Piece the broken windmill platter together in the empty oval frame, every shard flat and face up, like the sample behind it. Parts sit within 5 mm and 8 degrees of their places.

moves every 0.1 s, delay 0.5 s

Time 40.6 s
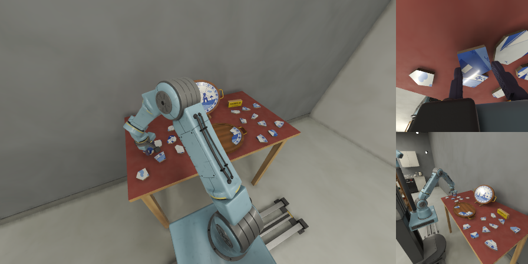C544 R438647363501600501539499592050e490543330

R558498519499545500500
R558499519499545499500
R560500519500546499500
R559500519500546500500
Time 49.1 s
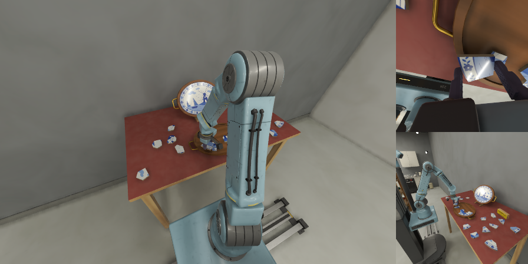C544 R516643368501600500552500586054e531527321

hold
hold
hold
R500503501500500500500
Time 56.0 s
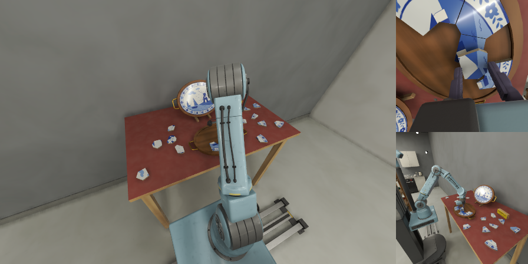C544 R540645394500600500517500402041e521538338

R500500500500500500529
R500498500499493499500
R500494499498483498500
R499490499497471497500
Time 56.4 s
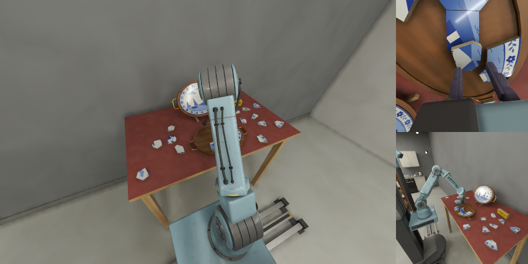C544 R535646393500600500506500400041e515539337

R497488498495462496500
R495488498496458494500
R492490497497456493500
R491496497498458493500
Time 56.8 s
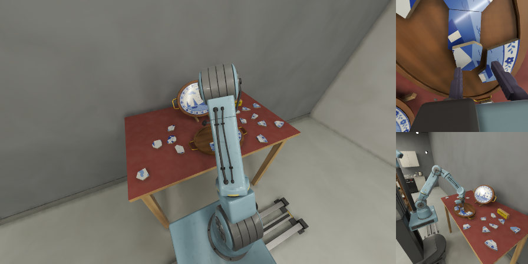C544 R535645393501600499514498401056e516539337

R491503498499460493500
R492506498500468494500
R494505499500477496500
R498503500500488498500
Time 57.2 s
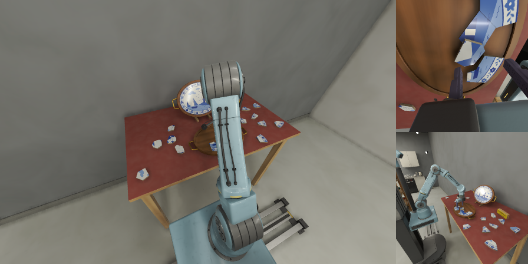C544 R533640392510599496566490426070e517536334

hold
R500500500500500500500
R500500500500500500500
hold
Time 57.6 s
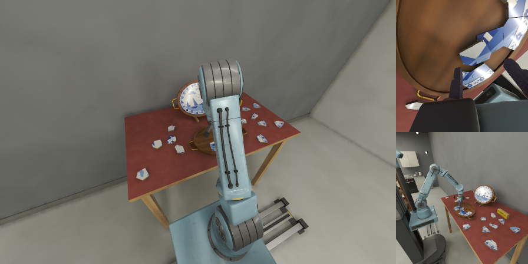C544 R530641391520598503594481471070e515535331

R502506500
R504514500499501500500
R504517501
R503515501
R502511500
R501507500
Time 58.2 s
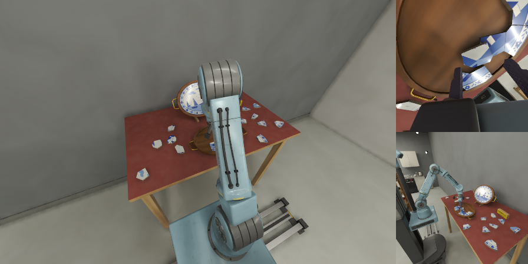C544 R530641391521598504596480478070e515535331

hold
hold
R501500500500500501489
hold
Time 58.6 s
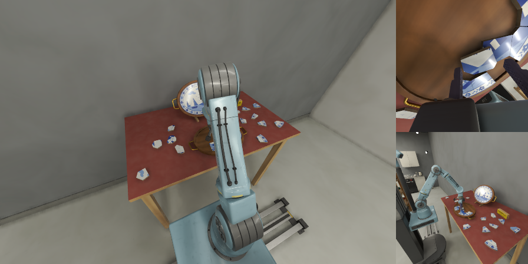C544 R531648392521598503595480478070e515538336

hold
hold
hold
R500496500
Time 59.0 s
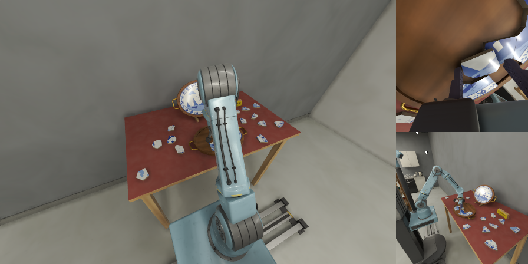C544 R531650392521598503595480478070e514538337

R499490500
R499486500499499502500
R498487499499498505500
R495491496498497509500
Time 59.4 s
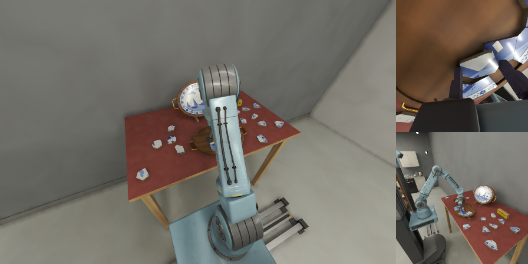C544 R532650392520598503596481478061e515538337

R491496492497496511500
R492502493498497510500
R495506496499498507500
R498506499499498504500
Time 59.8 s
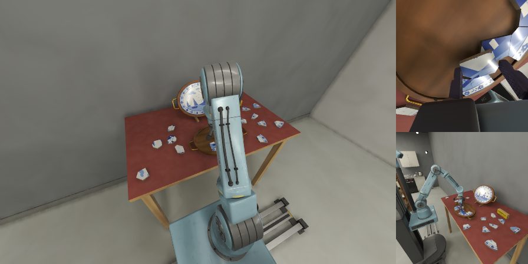C544 R531645392518598503596483479061e516537335

R500503500499499502500
hold
hold
R500503499
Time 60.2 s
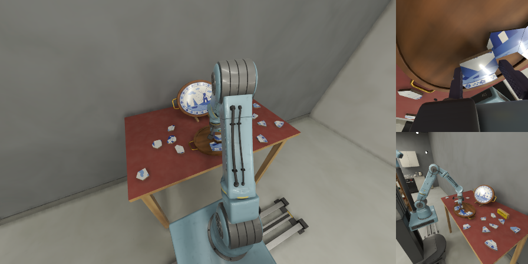C544 R528645389504600500599497483061e524534333

R500505499
R500506499
R501506499
R501504498
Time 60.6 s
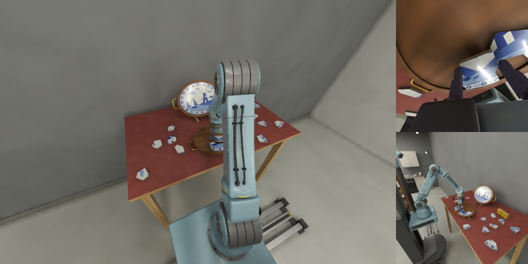C544 R528646389501600499599499485061e526535334

hold
R500500499
hold
hold
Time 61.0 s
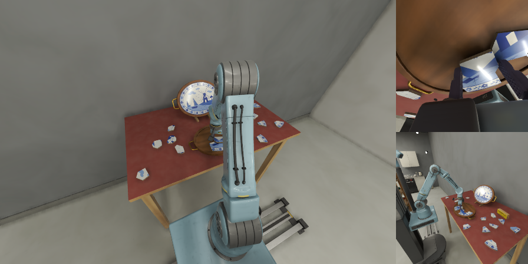C544 R528648388501600500599499485061e526536335

hold
R500500500500500500504
hold
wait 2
R499497500
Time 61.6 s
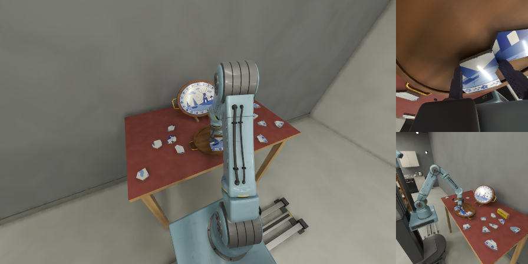C544 R528649388501600500599499485061e526536335

R499493500
R500490502500495500495
R502487507500485500500
R505486514500473500500
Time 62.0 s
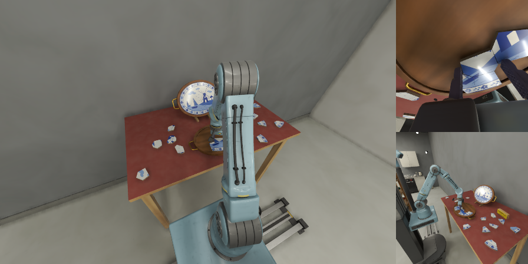C544 R528649388501600500599499485065e526536335

R508487522500462500500
R511491528500457500500
R512494531500455500500
R512498531500456500500
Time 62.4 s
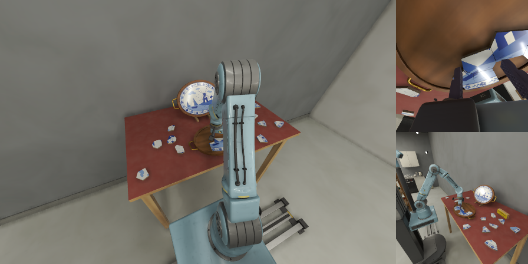C544 R528645389501600499600499491063e526535334

R511500530500458500500
R509501524500465500500
R507501518501474500500
R504501510501485501500
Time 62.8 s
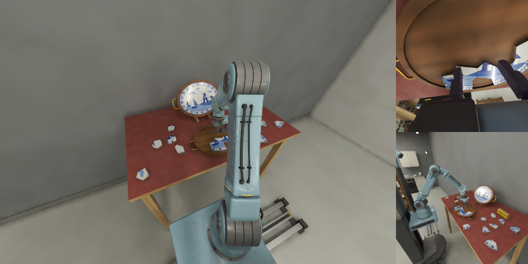C544 R532640399501600500589499547060e532536336

R502500504500493501500
hold
hold
hold
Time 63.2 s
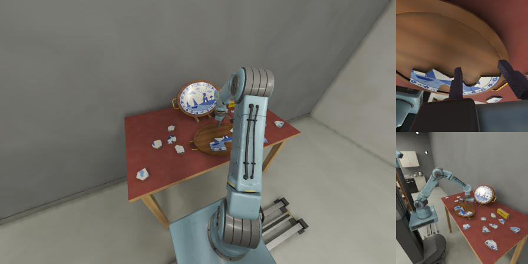C544 R536640411501600500548500588060e540543343

B500497500
B500487500
B500474500
B500462500
B500452500
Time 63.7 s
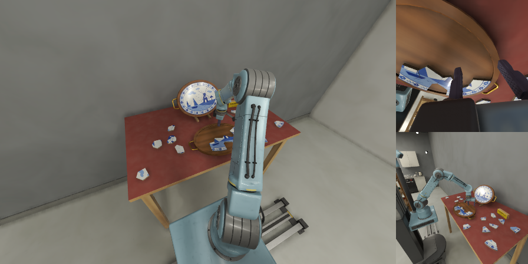C544 R537640412500600500539500592060e543544345

B500444500
B500441500
B500442500
R499500500 B500446500
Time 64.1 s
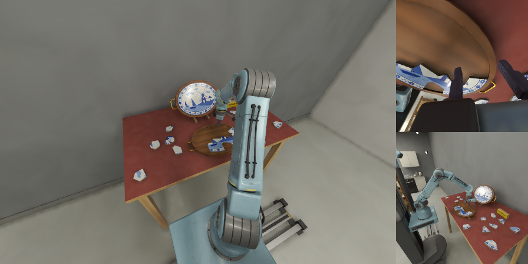C544 R537640412501600500539500592060e543544345

B500455499
B500464500
B500476500
B500489500
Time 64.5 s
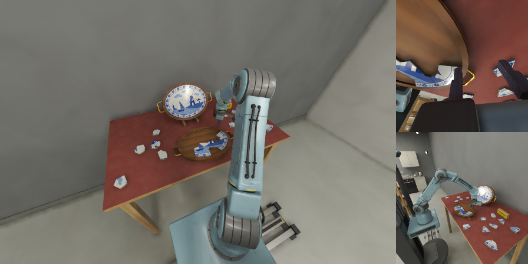C544 R537640412501600500539500592060e543544345

hold
hold
hold
hold
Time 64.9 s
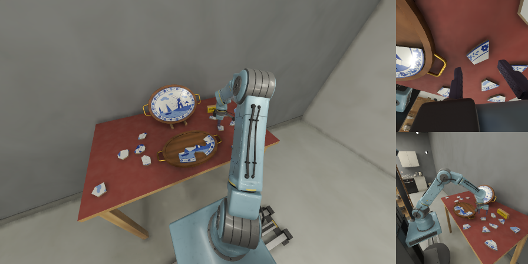C544 R537640412500600500539500592060e542544345

hold
R499504500
R497509500
R496513500
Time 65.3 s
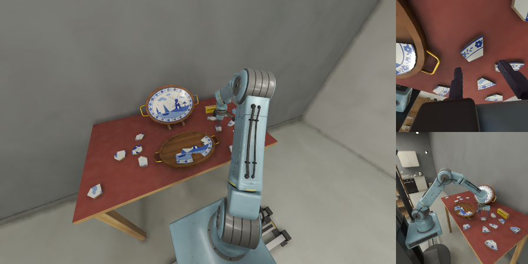C544 R537640412500600500539500592060e543544345

R497515499
R498513500
R499509500
R499508500
R500509500
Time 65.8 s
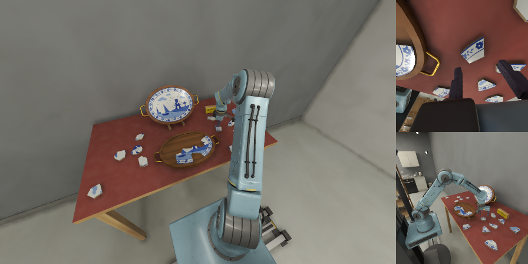C544 R537642412501600500539500592060e542545346

R500512500
R500512500
R500509500
R500506500500500499489
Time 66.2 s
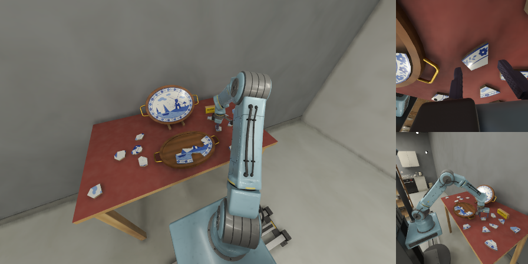C544 R536648412501600500539500592060e542547348

hold
hold
hold
R501499500
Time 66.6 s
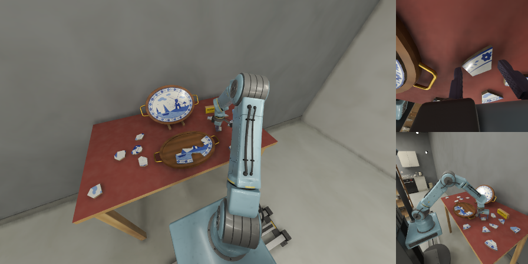C544 R536652412500600500539500592060e542549350

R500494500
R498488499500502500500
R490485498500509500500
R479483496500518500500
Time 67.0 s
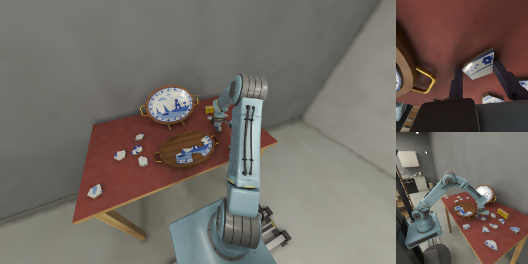C544 R536654412501600500539500592052e542550351

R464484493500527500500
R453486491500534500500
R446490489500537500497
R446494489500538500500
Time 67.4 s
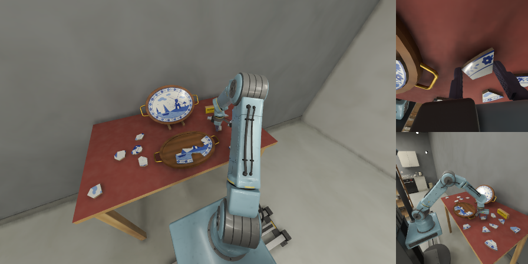C544 R535651412501600500542500591052e541549350

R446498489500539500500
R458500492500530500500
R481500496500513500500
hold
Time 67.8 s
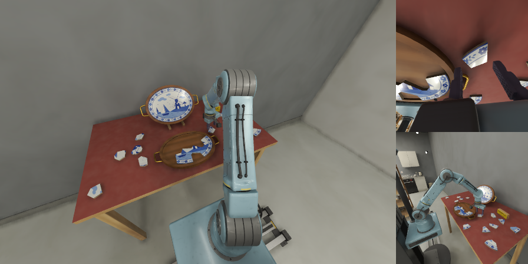C544 R518644409501600500577499564052e530544346

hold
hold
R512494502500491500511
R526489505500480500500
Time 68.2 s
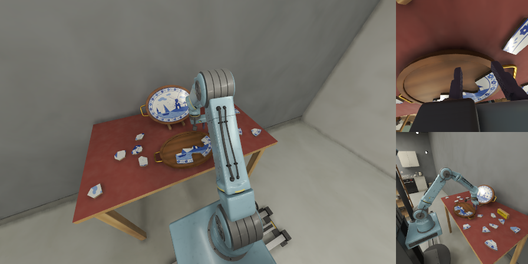C544 R498643405501600500598499521049e514543342

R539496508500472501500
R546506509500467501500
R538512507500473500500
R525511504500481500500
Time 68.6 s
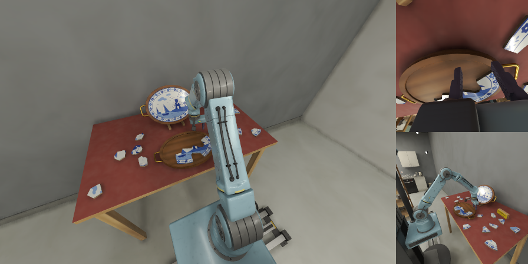C544 R499643405501600500597499522049e513543342

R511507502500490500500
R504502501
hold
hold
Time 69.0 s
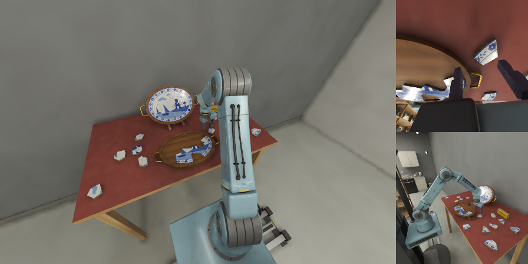C544 R516642408500600500580500560060e525542344

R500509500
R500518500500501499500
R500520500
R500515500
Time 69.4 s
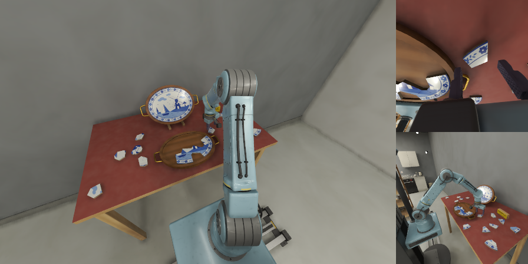C544 R520645409500600500571500570060e530544346

R501509500
R500505501500500500489
R500503500
hold
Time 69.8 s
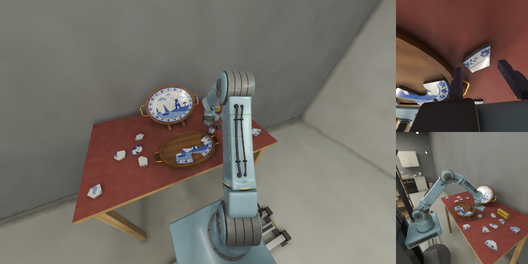C544 R520650409501600500572499570060e530546347

hold
R500499500
R500494500
R500489500
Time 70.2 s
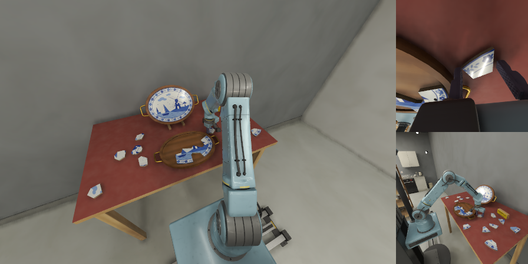C544 R521654409501600500572499570054e529548350

R500488500
R500490500
R500492500
R498493500500501500500
R489492498500508500500
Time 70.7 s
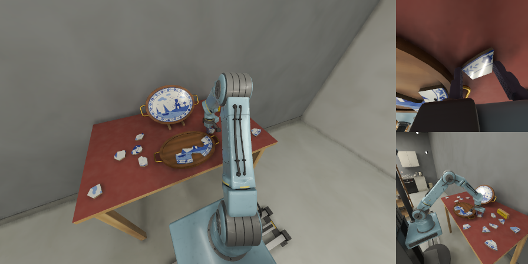C544 R521653409501600500572499570051e529548349

R478491495500516500500
R465492493500525500500
R456493492500532500500
R451495491500534500500
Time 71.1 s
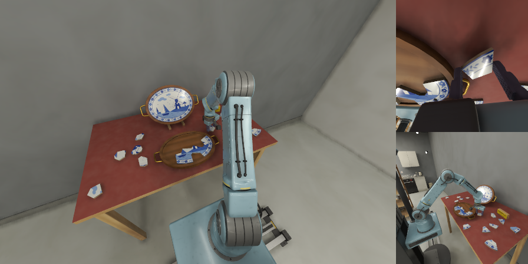C544 R521648409501600500572499570051e530546347

R451498490500534500500
R452501490500534500500
R456503491500531500500
R467505494500524500500
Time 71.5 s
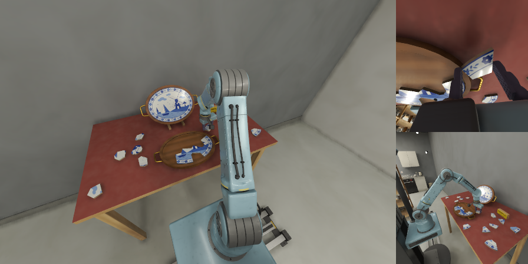C544 R511645408501600500586499551051e523544345

R479506496500516500500
R489504498500509500500
hold
hold
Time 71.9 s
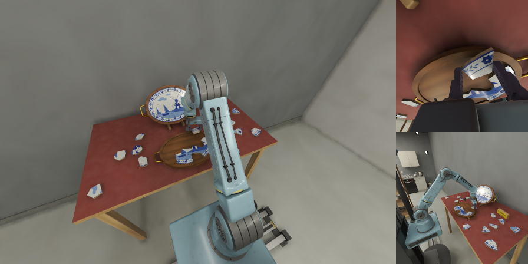C544 R490644404501600500600499502051e507544341

hold
R501502500
R501505500
R501507500
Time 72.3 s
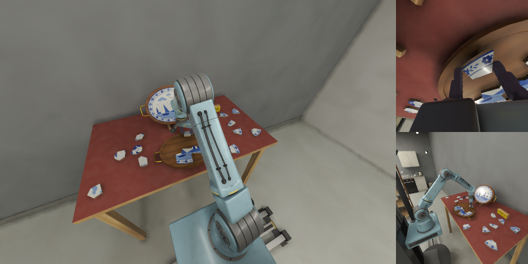C544 R479646402501600500597499475051e498546339

R500506500
R500506500
R500505501
R500503501
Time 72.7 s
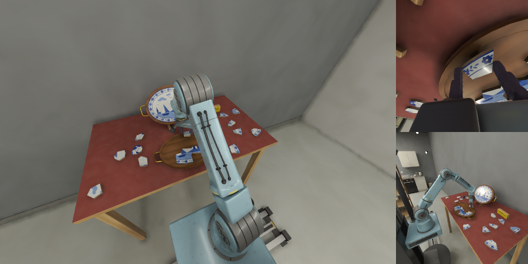C544 R480646402501600500597499475051e498546340

hold
hold
R500500500500500500505
hold
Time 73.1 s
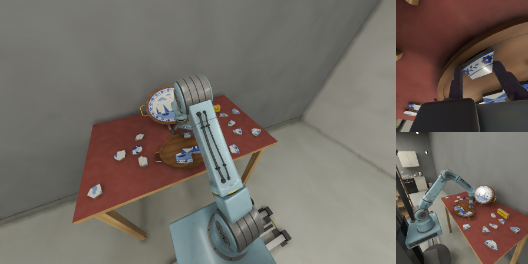C544 R480649402501600500597499475051e498547341

hold
hold
hold
R499496500
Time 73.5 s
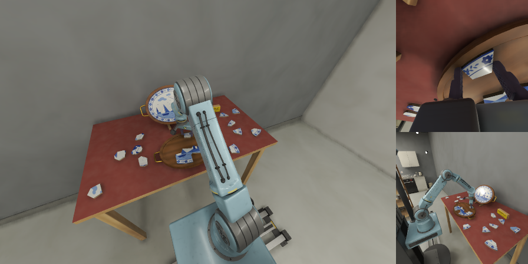C544 R480650402501600500597499475051e498548341

R501491501500500500511
R513489502500499500500
R529489504500498500500
R546489507500497500500
R558492508499496500500
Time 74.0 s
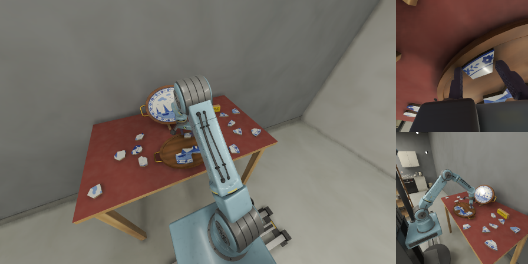C544 R480650402501600500597499475056e498548341

R564495509500495500500
R565497509500495500500
R564499509500495500500
R566500510500496500500
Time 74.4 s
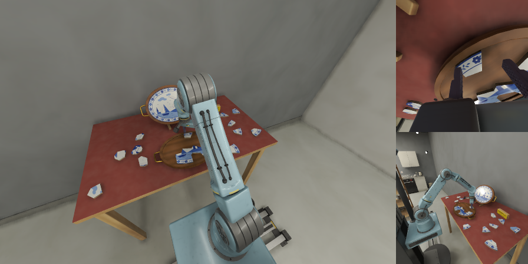C544 R486645403501600500597499476067e502545340

R565502509500496500500
R564503509500495500500
R561504509500495500500
R557505508500496499500
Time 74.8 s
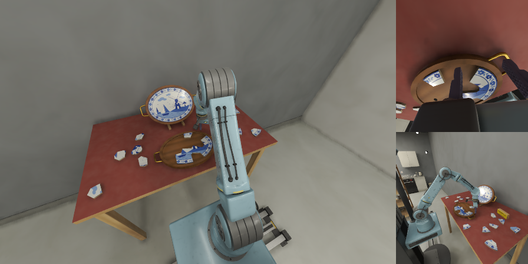C544 R513643406501600499599499483067e517542342

R543505506
R529504504500498500500
R515502502
hold
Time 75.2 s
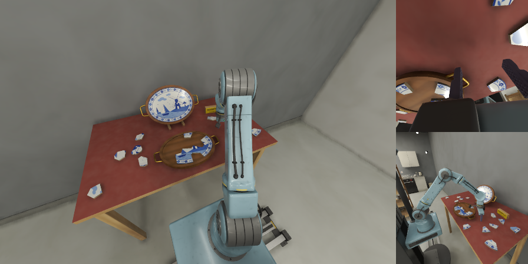C544 R541643410500600499600499490067e532544345

hold
hold
hold
R500508500
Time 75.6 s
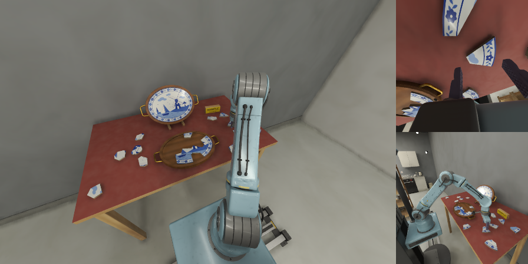C544 R561645412501600499600499495067e543548349

R500516500
R500517500
R500513500
R500510500
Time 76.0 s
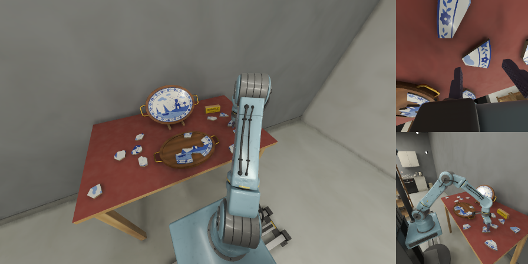C544 R562645413501600499600499495067e544548349

R500507500500500500489
hold
hold
hold
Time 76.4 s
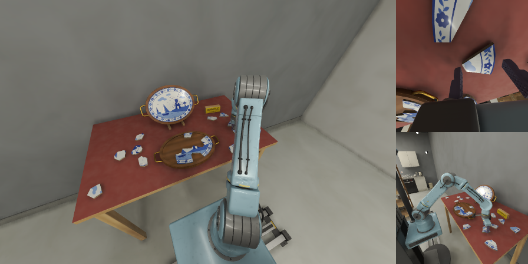C544 R562651413501600499600499495067e544550351

R500499500
R500494500500500500497
R498488499500499500500
R489484495500492500500
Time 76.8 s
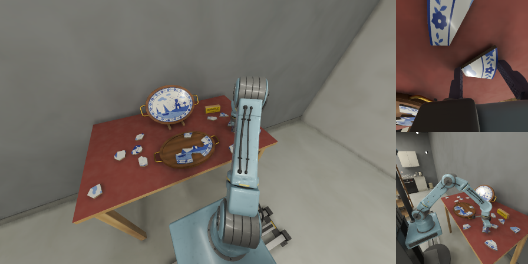C544 R562654413501600499600499495059e544552352

R476483491500484500500
R461484485500476500500
R450487479500469500500
R445490477500466500500
R444493477500466500500
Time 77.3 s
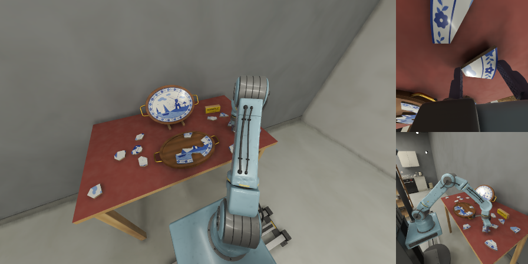C544 R562651412501600499600499496059e544550351

R445498477500467500500
R444500477500467500500
R446502478500468500500
R450505480500470500500
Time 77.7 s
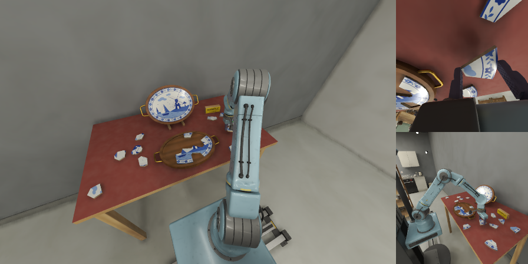C544 R546645406501600499595499530059e539542344

R462506485500478500500
R475506489500485500500
R488503494500492501500
R497501498
